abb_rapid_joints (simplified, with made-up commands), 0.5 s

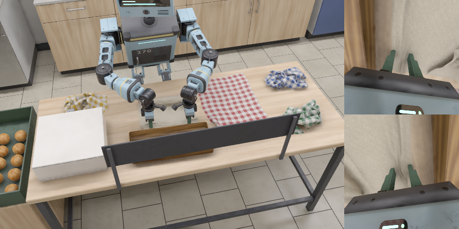R joints 114 15 -88 63 84 -87 -35, 624 -94 13, 1 1 -100, 99 -11 1, 32. L joints 113 15 -87 57 84 -87 -52, 647 125 13, 0 0 -100, -100 7 0, 32. Torso joints 365. Base. Camera 1912 -170 1386, -69 11 -71, 19 98 -3
T_ROB_R: MoveAbsJ [113.6,14.6,-88.3,63.4,84.4,-86.6,-35.0], v10, fine, tool0;
T_ROB_R: g_MoveTo 32.1;
T_ROB_L: MoveAbsJ [113.4,14.8,-87.2,56.7,84.0,-87.2,-52.3], v10, fine, tool0;
T_ROB_L: g_MoveTo 31.9;
Set_torso [364.9];
Set_base [0.0,0.0,0.0];

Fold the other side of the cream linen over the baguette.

T_ROB_R: MoveAbsJ [113.5,14.6,-88.4,63.5,84.3,-86.5,-34.9], v10, fine, tool0;
T_ROB_R: g_MoveTo 19.2;
T_ROB_L: MoveAbsJ [113.2,14.5,-87.3,56.1,84.1,-87.3,-52.6], v10, fine, tool0;
T_ROB_L: g_MoveTo 19.1;
Set_base [0.2,0.0,0.0];
